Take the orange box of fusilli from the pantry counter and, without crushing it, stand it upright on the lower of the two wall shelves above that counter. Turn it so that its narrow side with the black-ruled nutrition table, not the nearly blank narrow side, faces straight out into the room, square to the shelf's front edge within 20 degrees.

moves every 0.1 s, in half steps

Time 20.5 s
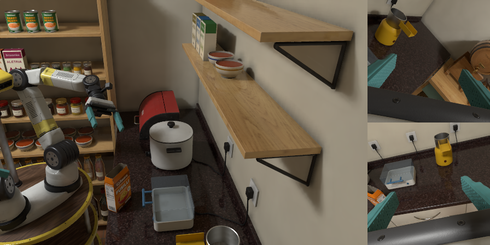C528 R368647424588545516518499402110e294608499 L427646513543533416428457446110e312624588

R499498503 L499500503500500500497
L504498499499498498500
L513498495499492496500
R498500501 L532498488498482494500
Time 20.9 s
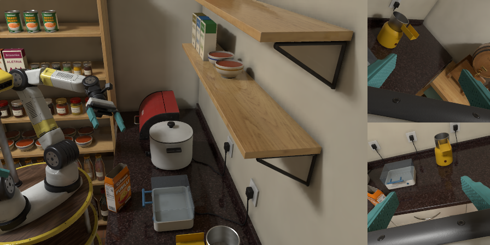C528 R368647424588545516518499402110e294608500 L430646512547532418429458443107e313624588

L550498480497474491500
L561498476496468489497
L565498474496466489500
L555498480496470489497
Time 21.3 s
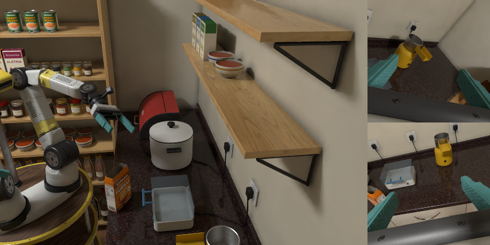C528 R368647424588545516518499402110e294608499 L444646506566526430441461430101e316622586

L538500486499478492500
R497498503 L526498490500482494497
L522504490501484496500
L523506492501484496497e570508570
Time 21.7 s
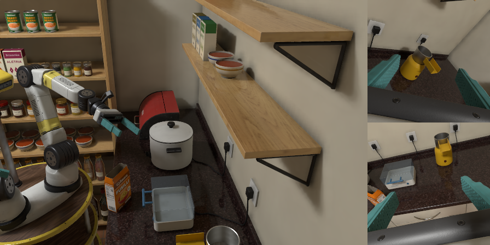C528 R368647424588545516518499402110e294608499 L450647504576523440449464422095e323620590

L528500488500482494500e603510584
L536500481498478490497e605498545
L539502478498474490500e587480494
L540506469500470489497
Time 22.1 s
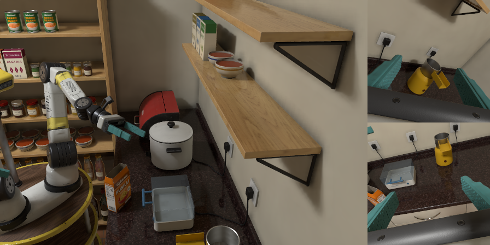C528 R368647424588545516518499402110e294608499 L459648499587518454461466414089e344619599

L540512464502466487500
L533522461503464486497
L517530460504464488500
L497540467504464488500
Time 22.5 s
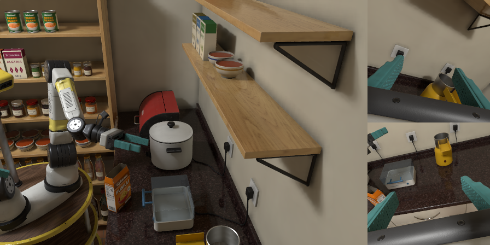C528 R368647424588545516518499402110e294608500 L465654490597511479483472406086e359610578

L480544475506464487500
L469546486506464487500
L462546495507464489500
L456546501507464491500
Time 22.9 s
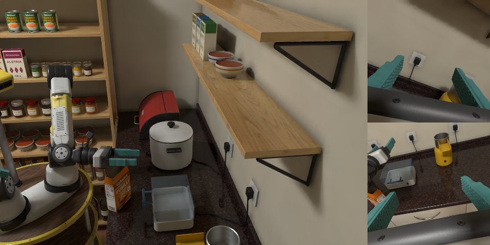C528 R368647424588545516518499402110e294608500 L458664487600503505506477403086e371608553

L453544506509462490500
L453544511510462492500
L453546513510462492500
L452546515510462492500
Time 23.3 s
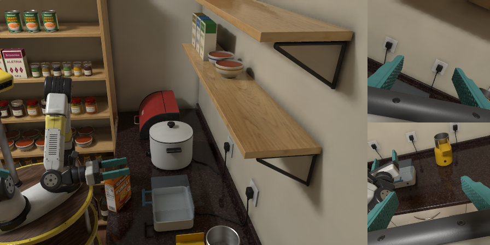C528 R368647424588545516518499402110e294608500 L447674488595495532531483406086e378612528

L451544518511462494500e498536394
L452544520511462496500e479536399
L452546520511464496500e472540404
L454546521509464497500e469544409
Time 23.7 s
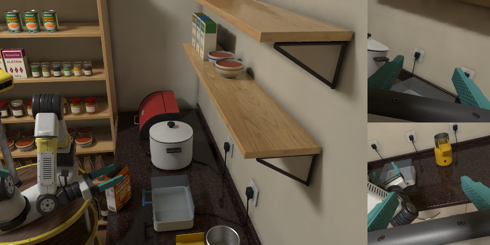C528 R368647424588545516518499402110e294608500 L436685491582488556555489417086e375620506

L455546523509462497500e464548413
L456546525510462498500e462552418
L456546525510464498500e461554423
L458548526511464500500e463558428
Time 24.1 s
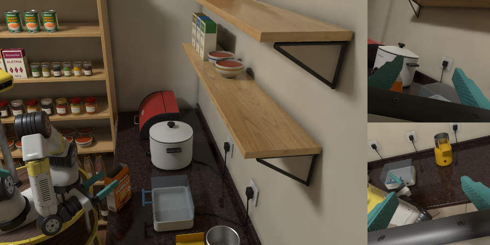C528 R368647424588545516518499402110e294608500 L427695496563481575576494435086e366631488

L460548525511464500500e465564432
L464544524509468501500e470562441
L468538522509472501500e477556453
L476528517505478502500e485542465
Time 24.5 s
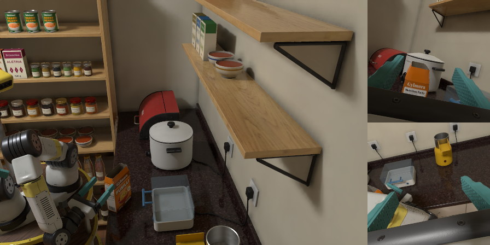C528 R368647424588545516518499402110e294608500 L419704500544474586589499454086e360644475

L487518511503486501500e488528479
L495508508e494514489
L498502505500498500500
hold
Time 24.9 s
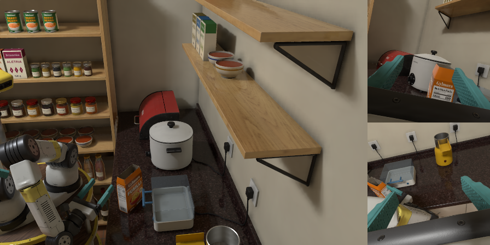C528 R368647424588545516518499402110e294608500 L418706501541474588591500458086e358648472

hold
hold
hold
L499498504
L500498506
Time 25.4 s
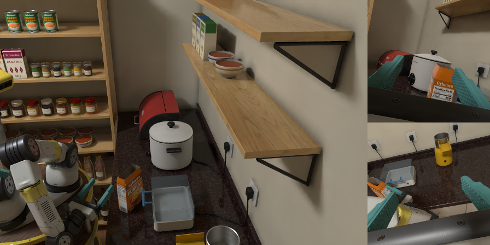C528 R368647424588545516518499402110e294608500 L418706501541474588591500458086e358648472

hold
hold
L508510499496500501500e491510493
L521524494492502503500e479524484
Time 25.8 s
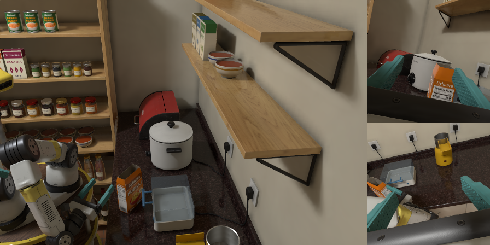C528 R368647424588545516518499402110e294608500 L419707501541475588591500458086e357649472

L536542487489504506500e479538476
L551558488484506508496e500536477
L557562516482506509500
L554558549484506510500
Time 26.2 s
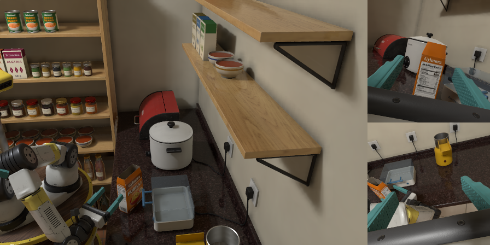C528 R368647423588545516518500402110e294608500 L429718500544486589589500455086e357655468

L546548568489504506500
L542542576494502502496
L537536574
L531530563498502501496
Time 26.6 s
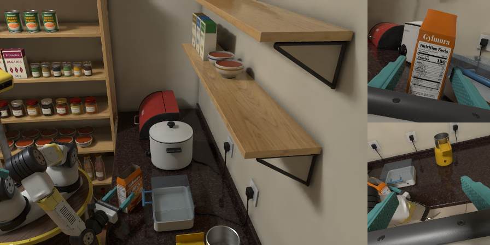C528 R368647424588545516518499402110e294608500 L439728515546491588589500454078e365658467

L524524549
L517516534498500501496
L510508522
L505504513
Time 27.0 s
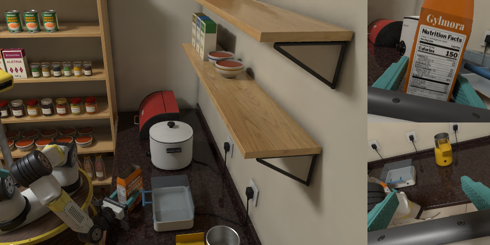C528 R368647424588545516518499402110e294608500 L443732523547491588588500453070e369661466

L500502506500500500500
hold
hold
L501500502500500500496
hold
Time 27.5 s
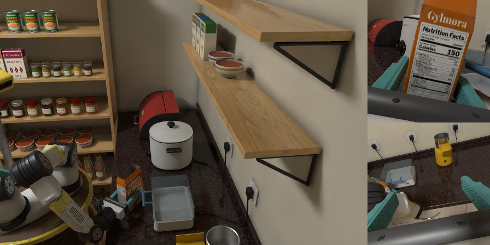C528 R368647424588545516518499402110e294608500 L443733524547491588588500453070e369661465

hold
L499498504
L499498504500500500496
hold
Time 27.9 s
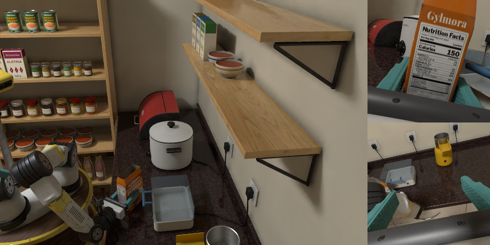C528 R368647424588545516518499402110e294608500 L443732524547491588588500453062e369661465

L499500503500500500496
hold
L499500503500500500496
hold
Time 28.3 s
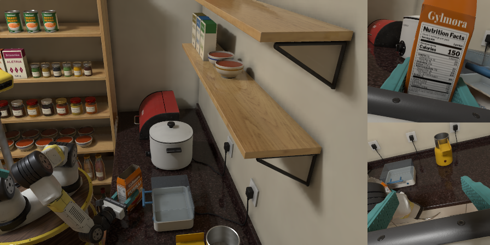C528 R368647424588545516518499402110e294608500 L443732524547491588588500453056e369661465

L499500503498500501496
hold
L499500503500500500496
hold
hold
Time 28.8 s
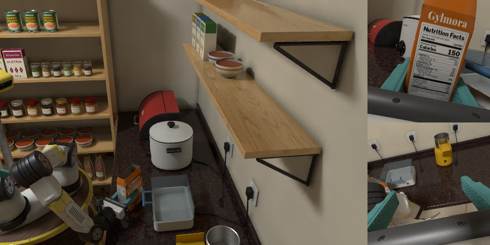C528 R368647424588545516518499402110e294608500 L443732524547491588588500453056e369661465

L497492503
L494478502
L489448500
L485422499
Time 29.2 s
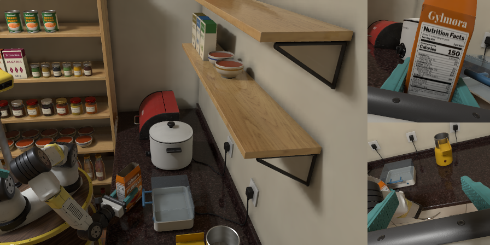C528 R368647424588545516518500402110e294608500 L442727523547492588588500453056e367656468

L489402498
L497390497502502499500
L506390494500506500500
L516390490501510497500
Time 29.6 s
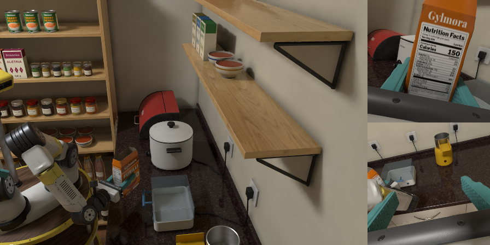C528 R368647424588545516518500402110e294608500 L441705522549493587587501451056e361638481

L522390490501514497500
L526392489502518499500
L529392487501520497500
L531392487501520497500
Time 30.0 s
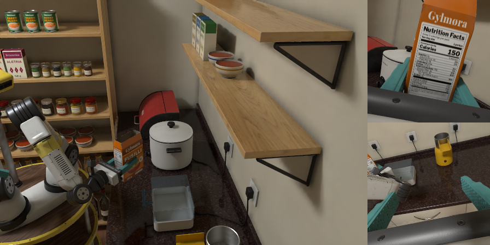C528 R368647424588545516518500402110e294608500 L447681519560492580580500440056e357622499

L531392487502520499500
L531394487501520497500
L531394487501520497500
L532392488501518497500
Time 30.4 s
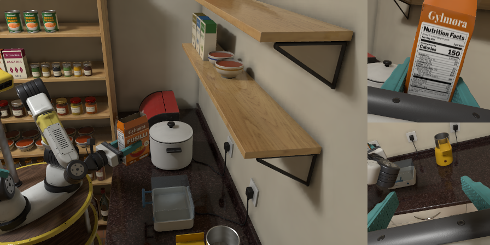C528 R368647424588545516518500402110e294608500 L454658515571492570570500429056e358612521

L534392488499518498500
L534394488501520497500
L533394486501520497500
L536394487501520497500
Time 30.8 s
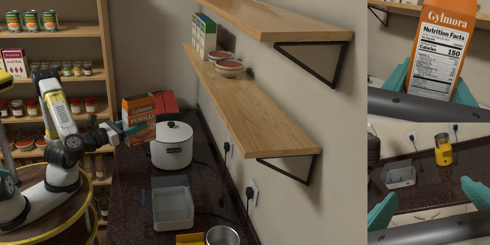C528 R368647424588545516518499402110e294608500 L462635512580492559559500419056e363608541

L536394487499520498500
L536394487499520498500
L538394486501520497500
L540396488501520497500
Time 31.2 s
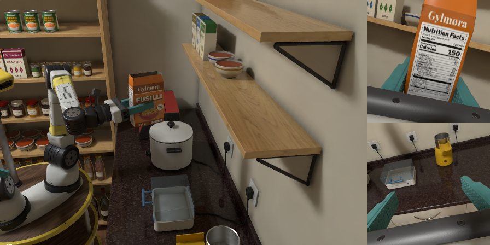C528 R368647424588545516518499402110e294608500 L471612509588493546546500411056e369608554

L545398488501520497500
L547400487501522497500
L551402488499522498500
L558406490499520498500
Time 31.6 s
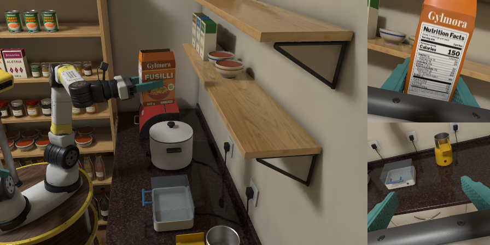C528 R368647424588545516518499402110e294608500 L482590506594493532532500405056e371608558

L567412491501520497500
L574420492501522497500
L583434495499522498500e496500436
L591448499499520498500
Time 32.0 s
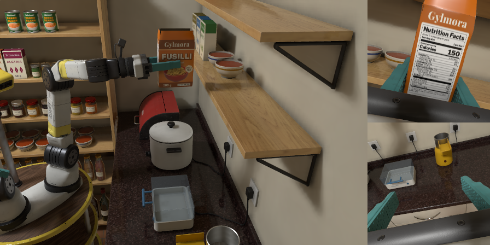C528 R368647424588545516518499402110e294608500 L499573505598493518518500402056e370608548

L592466501499518496500
L594484507499518498500
L594494507499514498500
L595500510499510498500
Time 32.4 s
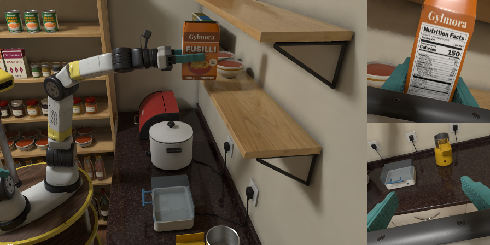C528 R368647424588545516518499402110e294608500 L520568506600492506506500400056e379611536

L596508508499508498500
L594512513
L583512512
L564510511
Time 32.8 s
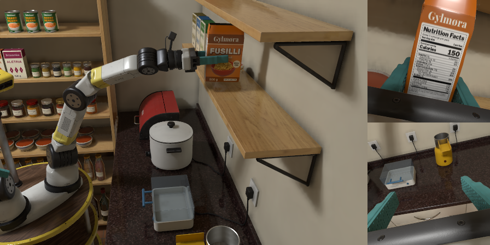C528 R368647424588545516518499402110e294608500 L540570508600492502502500400056e399619531

L541508508
L524504506
L510500505
L503500501
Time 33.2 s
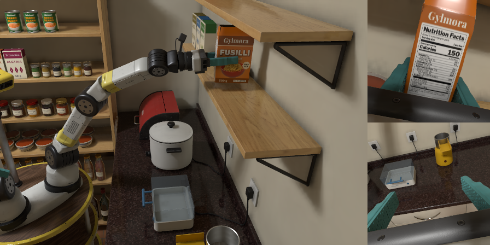C528 R368647424588545516518499402110e294608500 L547572509600492502502500400056e408624531

hold
hold
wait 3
L494496500
L491496499
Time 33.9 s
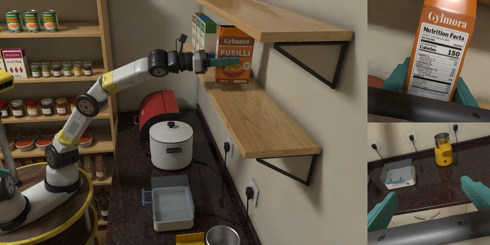C528 R368647424588545516518499402110e294608500 L547572509600492502502500400056e408624530

hold
hold
hold
hold
L496502501
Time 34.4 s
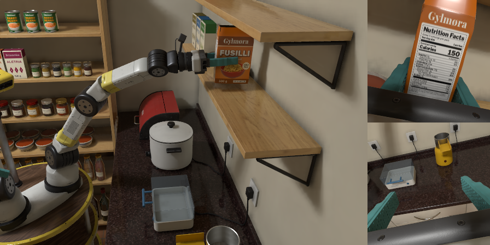C528 R368647424588545516518499402110e294608500 L546572509600492502502500400056e407624530

L496506501
L496508501
L496508501
L496508501
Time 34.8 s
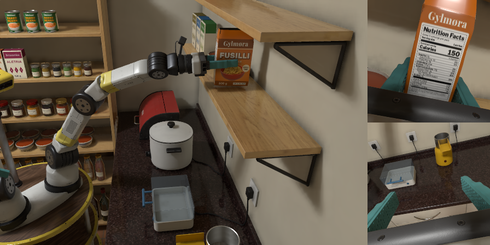C528 R368647424588545516518499402110e294608500 L547574509600492502502500400056e405623530

L496506501
L496506501
L497506503
L494506502
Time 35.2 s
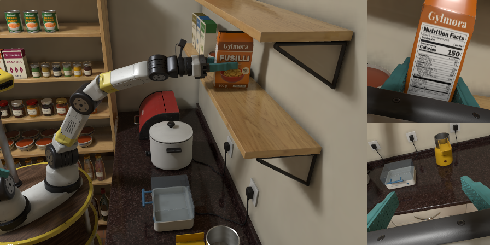C528 R368647424588545516518499402110e294608500 L547577509600492502502500400056e403622530

L496506501
L496506501
L498510501
L498496501
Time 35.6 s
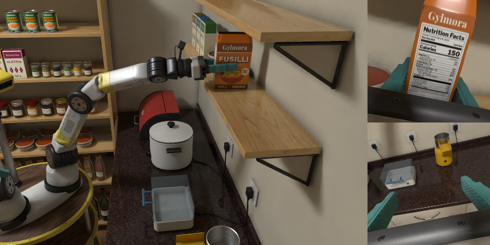C528 R368647424588545516518499402110e294608500 L546577509600491502502500400056e401621530

hold
hold
L497498503
hold
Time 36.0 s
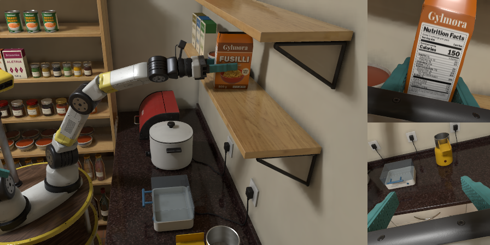C528 R368647424588545516518499402110e294608500 L546577509600491502502500400056e402621530

hold
L497500503500500500519
hold
hold
hold
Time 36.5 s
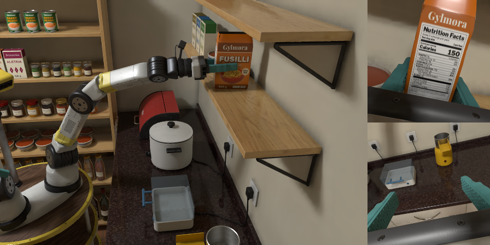C528 R368647424588545516518499402110e294608500 L546577509600491502502500400059e402621530

hold
hold
L496500499
L490498502
